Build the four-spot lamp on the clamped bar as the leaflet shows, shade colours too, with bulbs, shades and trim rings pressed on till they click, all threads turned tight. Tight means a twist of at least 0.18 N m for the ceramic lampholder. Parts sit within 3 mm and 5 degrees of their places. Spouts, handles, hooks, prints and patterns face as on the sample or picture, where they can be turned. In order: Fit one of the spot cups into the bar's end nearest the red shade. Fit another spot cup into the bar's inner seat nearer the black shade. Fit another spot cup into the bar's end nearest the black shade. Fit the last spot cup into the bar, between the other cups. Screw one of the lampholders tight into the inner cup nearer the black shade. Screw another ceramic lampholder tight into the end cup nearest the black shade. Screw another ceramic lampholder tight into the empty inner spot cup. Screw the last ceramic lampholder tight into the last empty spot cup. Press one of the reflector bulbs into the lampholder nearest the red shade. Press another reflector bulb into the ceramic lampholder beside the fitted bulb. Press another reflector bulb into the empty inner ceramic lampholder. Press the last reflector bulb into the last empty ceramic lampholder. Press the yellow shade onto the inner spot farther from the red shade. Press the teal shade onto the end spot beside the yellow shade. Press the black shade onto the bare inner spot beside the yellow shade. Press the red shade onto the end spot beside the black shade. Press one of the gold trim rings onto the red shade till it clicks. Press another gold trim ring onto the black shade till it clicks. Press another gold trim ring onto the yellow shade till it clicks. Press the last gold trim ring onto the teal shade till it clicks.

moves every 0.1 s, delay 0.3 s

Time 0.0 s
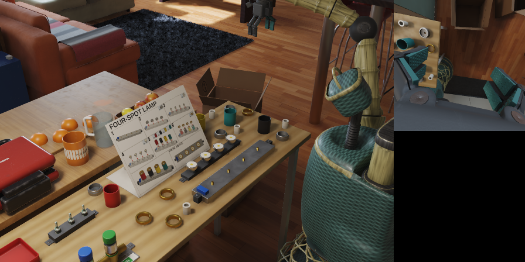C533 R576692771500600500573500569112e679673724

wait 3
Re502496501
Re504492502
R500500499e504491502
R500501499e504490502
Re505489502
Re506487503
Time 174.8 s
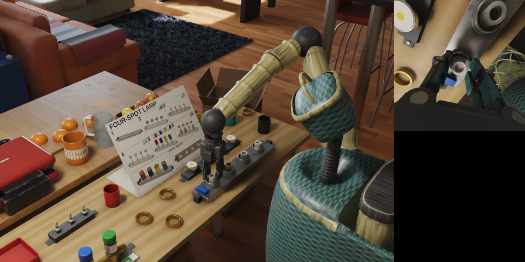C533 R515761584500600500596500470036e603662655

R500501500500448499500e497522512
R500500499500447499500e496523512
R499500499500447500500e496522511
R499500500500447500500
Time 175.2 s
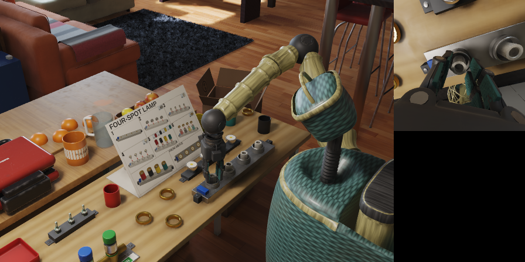C533 R515761584500600500589500546036e602672661

R500500500500448500500e498519509
R500500499500448500500e497521509
R500501500500448499500
R500500500500447499500e496518507
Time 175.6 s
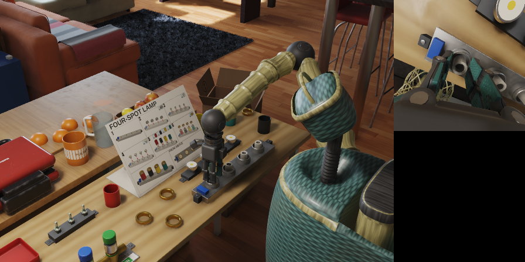C533 R515761584500600500529500596036e601680666

R500500499500447500500
R500501500500448500500e497518507
R500500499500447500500
R500500499500447500500e497518506
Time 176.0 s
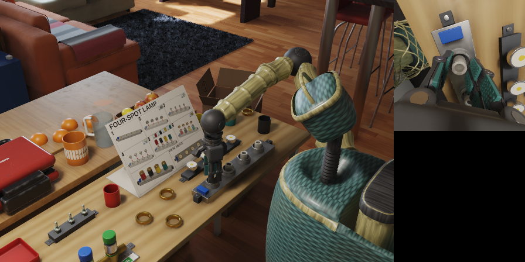C533 R515761584500600500452500588037e599688669

R500500500500448500500
R500500500500447499500e496517505
R500500500500447499500
R499500499500448500500e497517505
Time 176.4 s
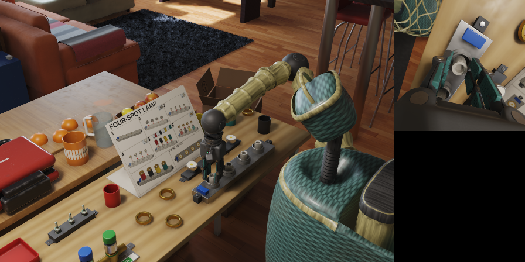C533 R515761584500600500404500527036e598695671

R499500499500448500500
R500501500500447500500e497515503
R500500500500447500500
R500500500500447500500e497515503
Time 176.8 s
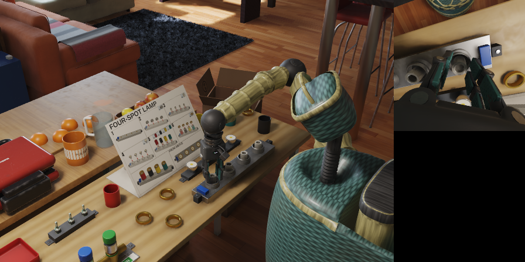C533 R515761584500600500413500451036e596702673

R500500499500447500500e496516503
R500501499500447499500e496515503
R500500500500448499500e496513502
R500499500500460500500
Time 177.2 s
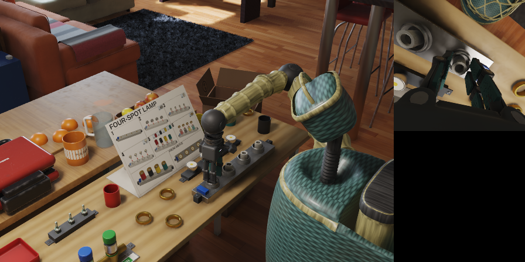C533 R515761584500600500474500403036e595708674

R500500499500480500500
hold
hold
R499500500500501500463
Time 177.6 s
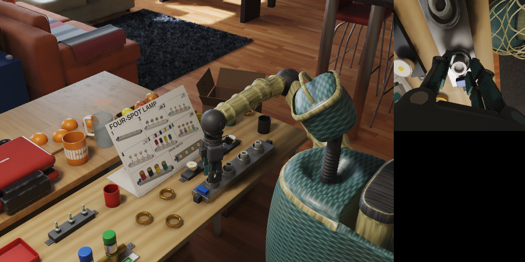C533 R515761584500600500538500408036e594712675

hold
R500500500
hold
hold
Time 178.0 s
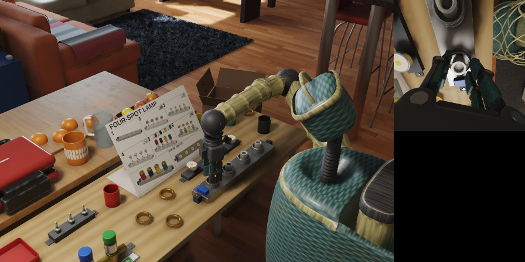C533 R515761584500600500539500408025e594712675

hold
R500500499500521500500e501498500
R500500499500543500500
R500500499500551500500e502489498
R500500499500552500500
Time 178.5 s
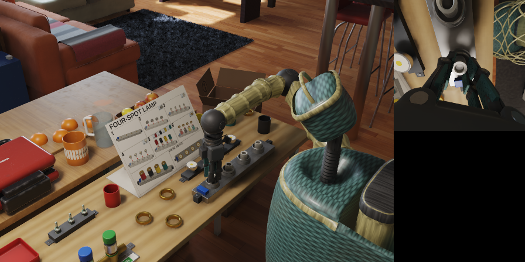C533 R515761584500600500536500407024e594711675

R501500499500552500500e504487498
R501500499500552500500
R500500499500551500500e503488498
R500500499500552500500
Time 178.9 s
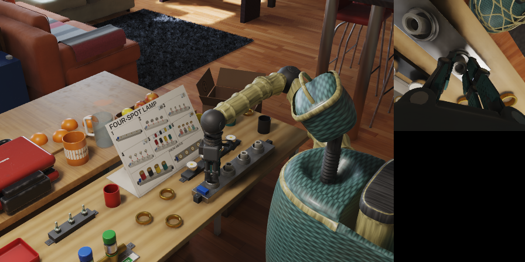C533 R515762585500600500461500408024e596706674

R500500499500552500500e503486497
R500500499501552500500e501487496
R500500499500552500500
R500500499500552500500e503484495
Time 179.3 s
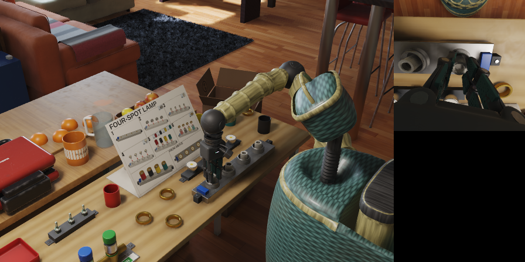C533 R515762585500600500408500461024e597699672

R500500499501551500500e502484495
R500499499501552500500e502485495
R500499499501552500500
R500499499501552500500e502483494
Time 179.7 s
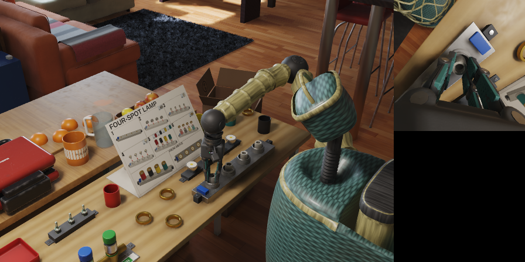C533 R515762585500600500407500537024e598693670

R500499499501552500500
R500499499501552500500e501483493
R500499499501551500500
R500499499501551500500e501481492
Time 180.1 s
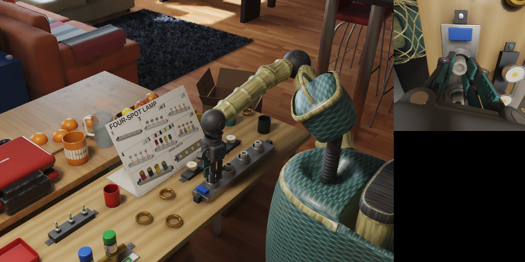C533 R515762584500600500470500595024e600686668

R500499499501552500500
R500499499500553500500e502480490
R500499499500554500500e502481490
R500499500500554500500e502481489
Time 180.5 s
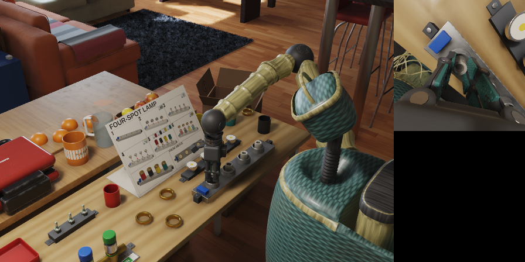C533 R515762584500600500536500593024e601678665

R500499500500554500500e502478487
R500499500500555500500e502476485
R500499500500555499500e501476485
R500499500500554499500e501476484
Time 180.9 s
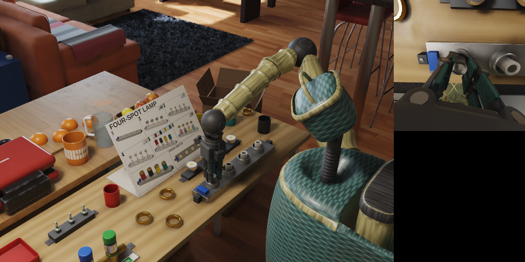C533 R515762584500600500592501539024e602669660

R500499500500550500500e501477483
R500498500500532500500
R500498500500512499500
hold
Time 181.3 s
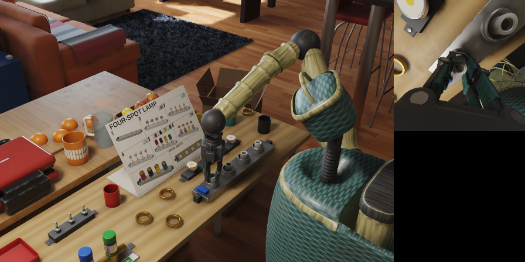C533 R515762584500600500591500460024e603659653

hold
R500498500500499500512
hold
R501499499
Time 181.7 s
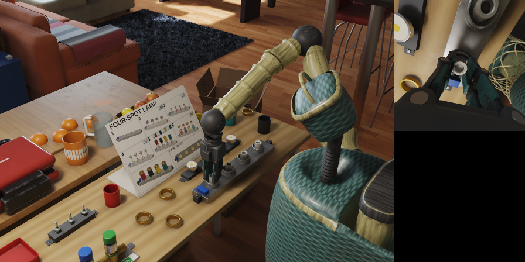C533 R515762584500600500582500442024e603657652

hold
R500500499500497499500e499504502
R500500500500478500500e498513508
R500500500500457500500e498521515
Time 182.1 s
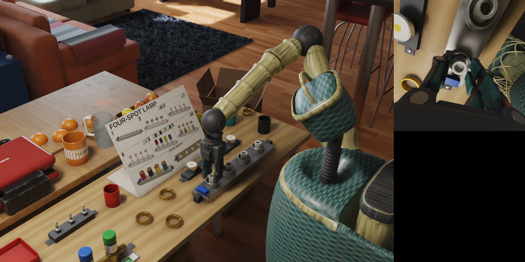C533 R515762584500600500582500443037e603657652

R500501500500447500500e497525517
R499501500500445500500e497525516
R500500500500445500500e497524514
R500500500500446500500e498523513
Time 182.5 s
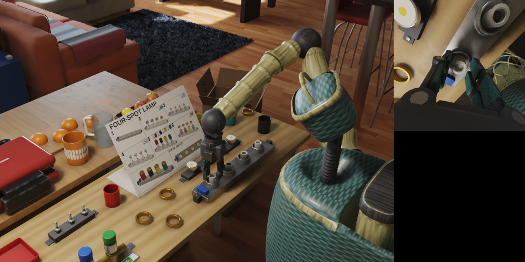C533 R515761584500600500598500482037e602665657

R500500500500446500500e497522511
R500500500500446499500e496521510
R500500499500447499500e496520510
R500500499500448500500
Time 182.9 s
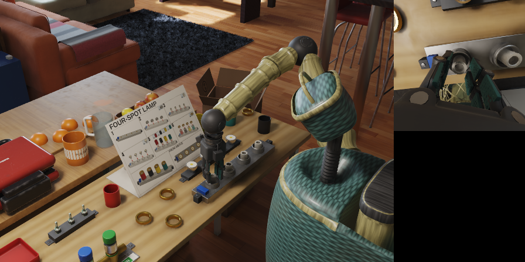C533 R515762584500600500580500560037e601675663

R500500500500448500500e498518508
R500500500500448500500
R499501500500449500500e497519508
R500500499500448500500
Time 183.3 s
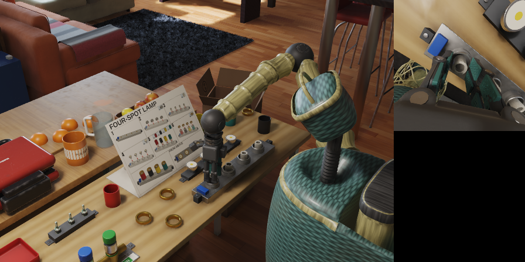C533 R515761584500600500513500599037e600683667

R500500499500448500500e496517506
R500500499500448500500e496518506
R500501500500449499500e496517505
R500500500500449500500e497516504
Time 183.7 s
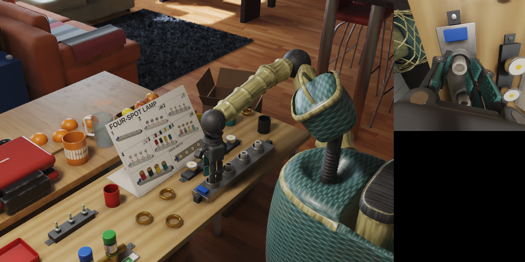C533 R515761584500600500439500579037e599690670

R499499500500448500500
R500500500500448500500e497515504
R500501499500448500500
R500501500500448500500e497516504
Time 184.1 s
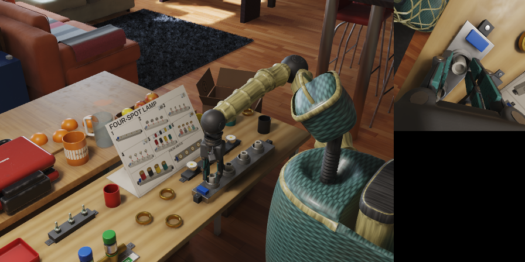C533 R515761584500600500401500514037e598697672

R500500499500449500500e496517504
R500500499500449499500
R500500500500448499500e496513502
R500499500500448500500e497516503
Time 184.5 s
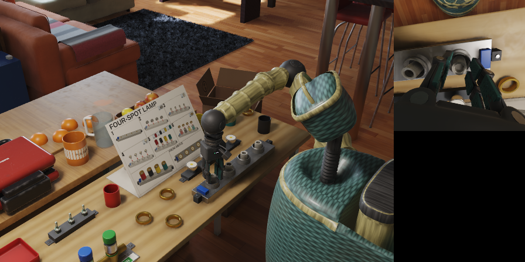C533 R515761584500600500420500440037e596704673

R500500500500448500500
R500500500500449500500e497513502
R500500499500452500463
R499501499500470500500
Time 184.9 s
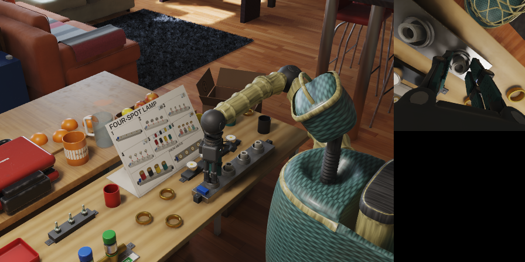C533 R515761584500600500485500401037e595709674

R500502500500490500500
R500502499
hold
hold
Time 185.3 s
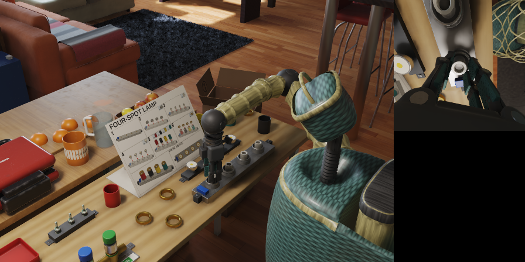C533 R515761585500600500539500408025e594712675

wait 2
R500502499500522500500e500499500
R500502499500543500500
R500502499500552500500e502489498
R500502499500553500500
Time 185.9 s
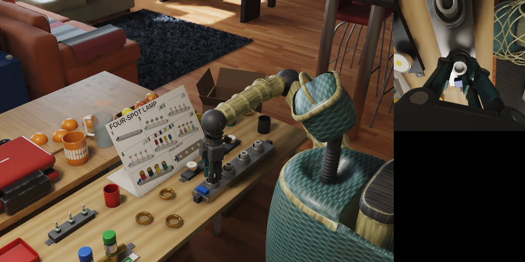C533 R515761584500600500536501407024e594712675

R500502499500553500500e503488498
R500501499500553500500e503488498
R500501499500553500500e503488498
R500501499500553500500
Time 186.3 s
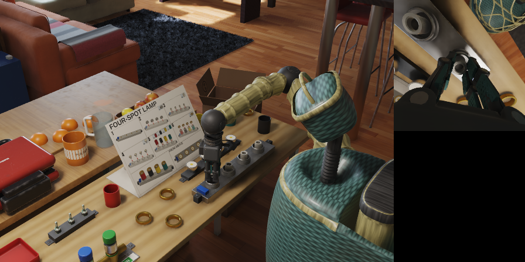C533 R515762584500600500463500407024e596706674

R500501499500553500500e503486497
R500501499500552500500
R500501499500552500500e503487497
R500501499500552500500
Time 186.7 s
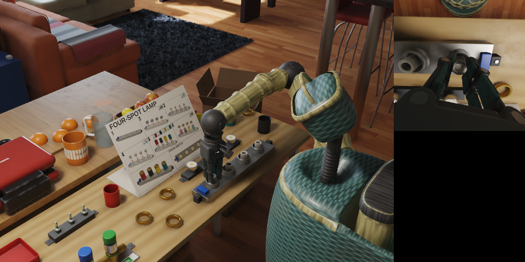C533 R515762584500600500408500461024e597700672

R500501499500553500500e503486496
R500501499501552500500
R500501499501552500500e501485495
R500501499501552500500
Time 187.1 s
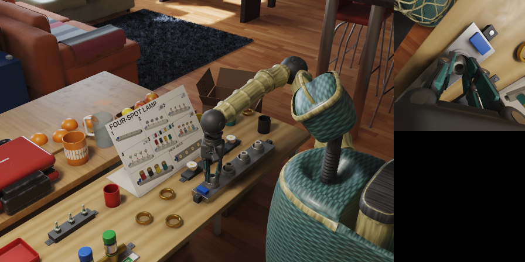C533 R515762584500600500407500537024e598694671

R500501499500552500500e502484494
R500501499501552500500e501485494
R500501499501552500500
R500501499501552500500e502481492
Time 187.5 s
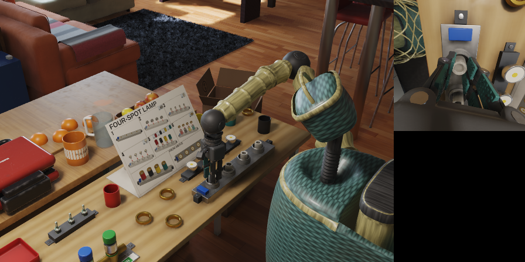C533 R515762584500600500460500592024e599687668

R500501499501552500500
R500501499501553500500e501481491
R500501499501554500500
R500500499500554500500e501480489
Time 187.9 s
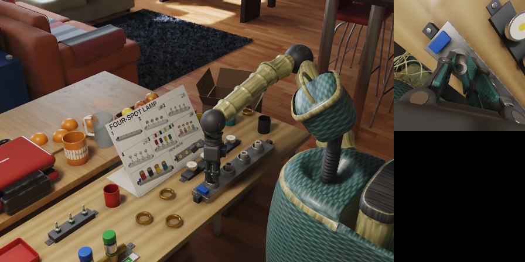C533 R515762584500600500536500593024e601679665

R500500499500554500500e501480488
R500500499500554500500e501479487
R500500499500554500500e501478486
R500500499500555500500e501476484
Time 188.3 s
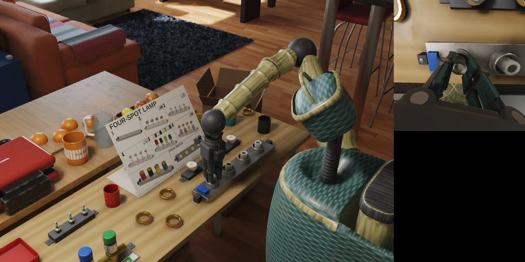C533 R515762584500600500593500538024e602670660

R500500499500550500500e501477484
R500500499500531500500
R500500499500511500500
R500500499500502500500
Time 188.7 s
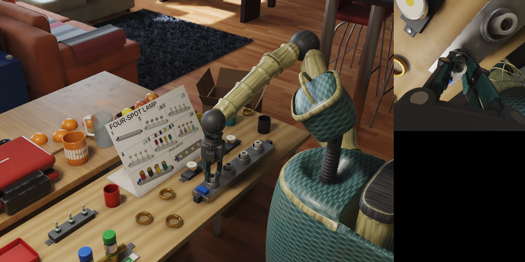C533 R515762584500600500591500459024e603660654

hold
R500500499500500500513
hold
hold
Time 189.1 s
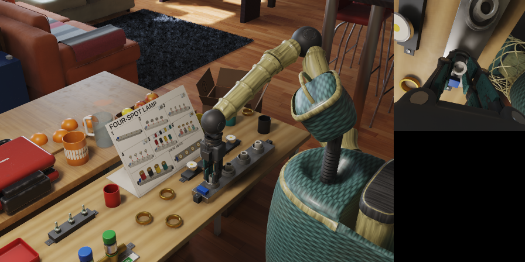C533 R515762584500600500582500443024e603659653

hold
R500500500500496500500
R500500500500477500500e499512508
R500500500500458500500e498522515
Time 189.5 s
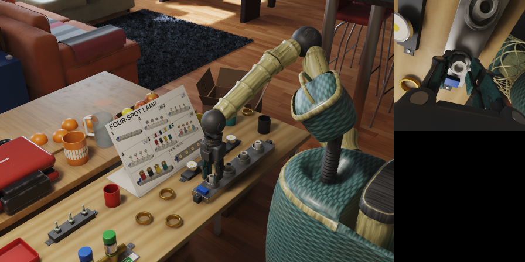C533 R515762584500600500582500443037e603659653

R500500501500449500500e498525516
R500500500500447500500e497524514
R500500499500447500500e497523513
R500500499500447499500e497522512
